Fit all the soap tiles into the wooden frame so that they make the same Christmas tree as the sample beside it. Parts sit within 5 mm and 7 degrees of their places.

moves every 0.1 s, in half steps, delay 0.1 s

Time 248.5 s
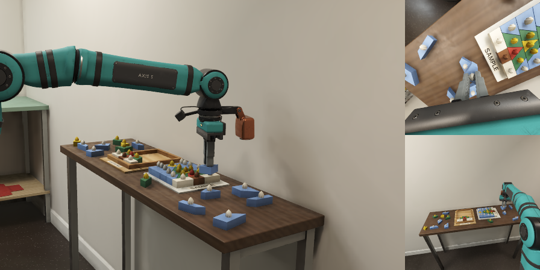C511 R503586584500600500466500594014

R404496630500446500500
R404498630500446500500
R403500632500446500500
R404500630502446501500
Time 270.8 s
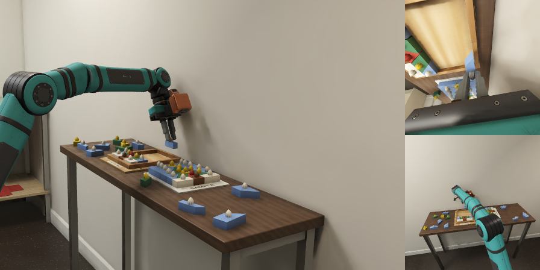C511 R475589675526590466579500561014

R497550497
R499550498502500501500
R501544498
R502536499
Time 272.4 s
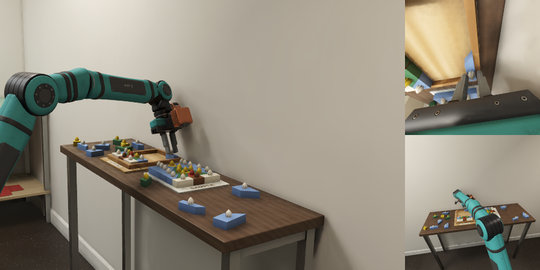C511 R476601675526591467579500561021

R490460508502500501500
R479458523506500502500
R462466548509502506507
R445476574514502510500
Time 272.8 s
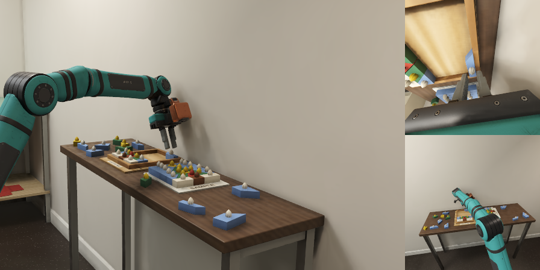C511 R474595678525592468579500561026

R431482596517502513500
R421486610521502516500
R415490618523502516500
R412492622523502516500
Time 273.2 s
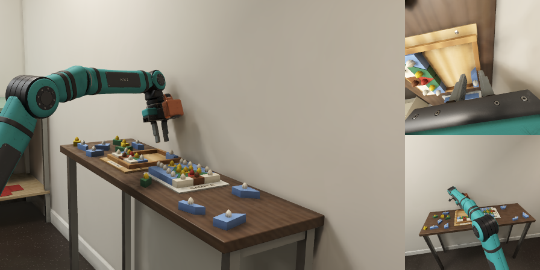C511 R462593694518596477580500560028

R411496623525502517500
R411500623525502517500
R412504622525504517500
R415506618523504516500
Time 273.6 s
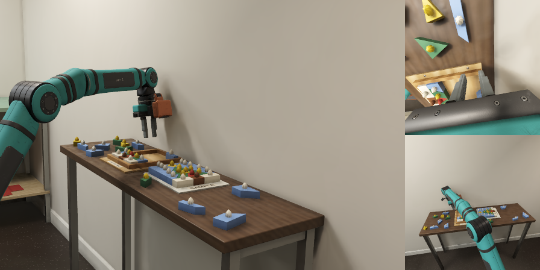C511 R449593713509599489581499559028

R425508604521502516500
R436508586517502513500
R455504560514500510500
R472500534
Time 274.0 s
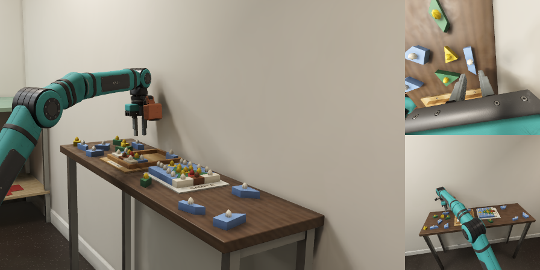C511 R438595728502600498582500558028

hold
R495496503502500501500
hold
hold
hold
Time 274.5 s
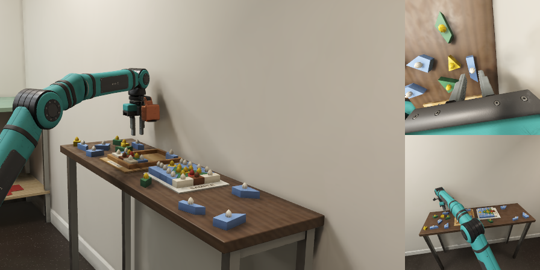C511 R437595730501600500582500558028

hold
hold
R499496496
R500496494
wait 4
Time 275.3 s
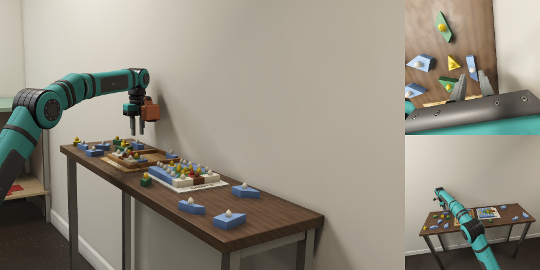C511 R437595729501600500582499558028

R499518498
R498540499
R498548499
R498542499
R499526498
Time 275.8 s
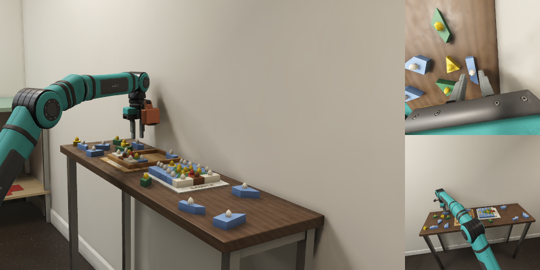C511 R437601730500600500582500558028

hold
hold
hold
R499498498499502502479
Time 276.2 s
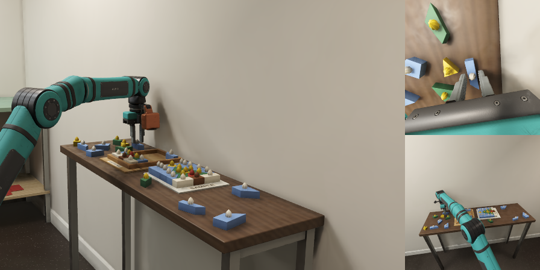C511 R437603730501600500582499558028

hold
hold
R499498498500500500500
R499494498
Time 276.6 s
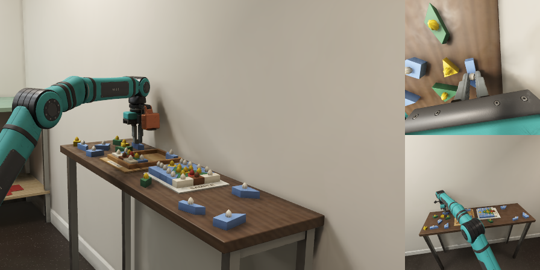C511 R437604730500600500582500557014

R499478498
R502460494
R511436480
R525422461
R543422431
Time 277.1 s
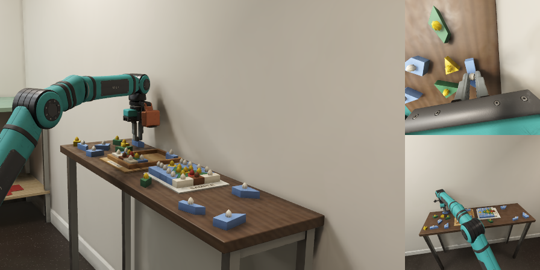C511 R438598729500600500582500557014

R559432408
R573454387
R580472376
R583490375
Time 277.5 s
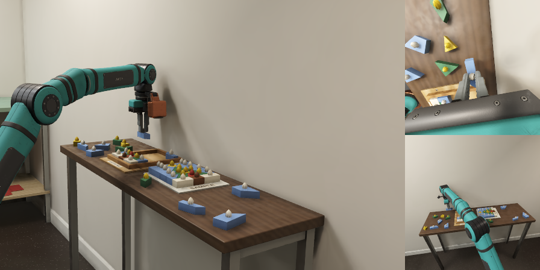C511 R447589715500600500582500557014

R580500378
R567504396
R553504417
R533500447
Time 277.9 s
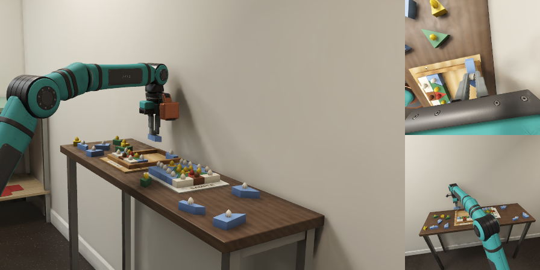C511 R459589698500600500582500557014

hold
hold
hold
hold
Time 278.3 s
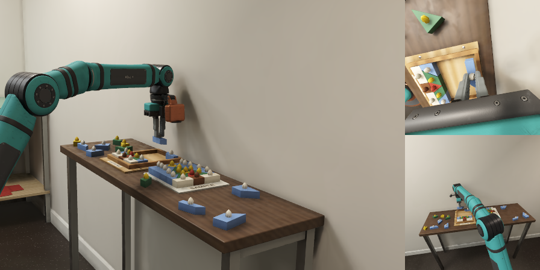C511 R462589693500600500582500557014

hold
R499516498502498499500
R499534498
R497548497
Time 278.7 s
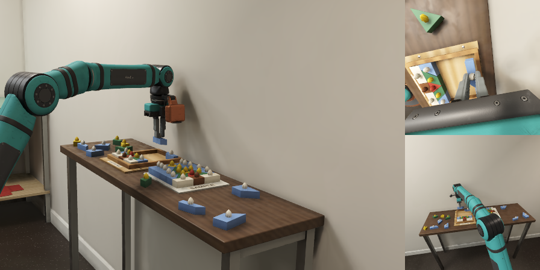C511 R462591693500600500582500558014

R499550498
R498544499
R499538502
R501526504
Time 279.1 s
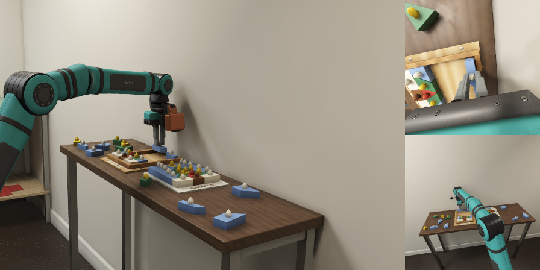C511 R462599693500600501581499558014

R503514505
hold
hold
hold
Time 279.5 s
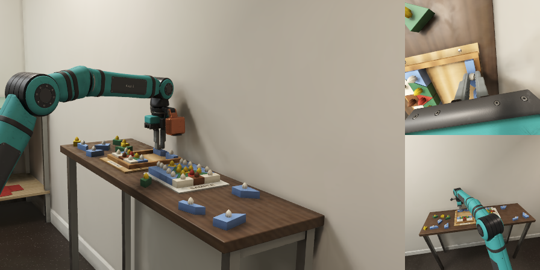C511 R463601694500600501581499558014

R498498499500500500510
R498498499500500500507
hold
hold
R499492498
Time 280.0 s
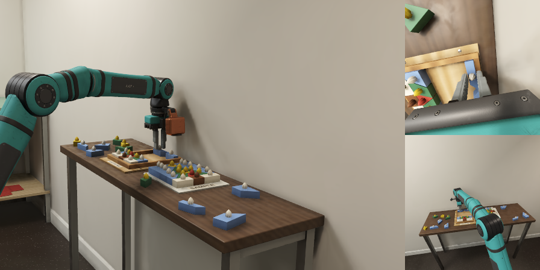C511 R463601694500600500581499558021

R499478496
R497462495
R480456505500498500500
R456460517500496500507
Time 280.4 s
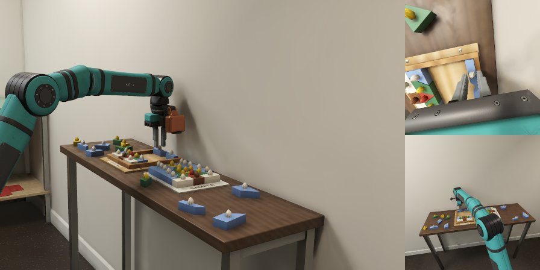C511 R462598694500600501581499558021

R420468535
R392476548500494500500
R369480558500492500500
R357484563500492500500
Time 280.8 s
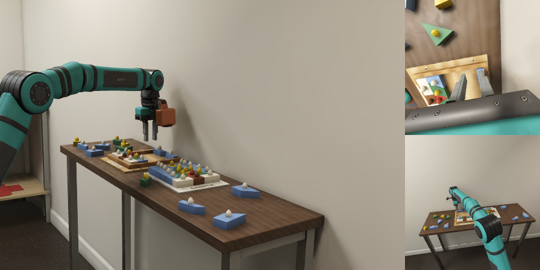C511 R448594701501600500580499560028

R352488566500492500500
R350490568500492500500
R347492569501492502500
R345494569501492502500
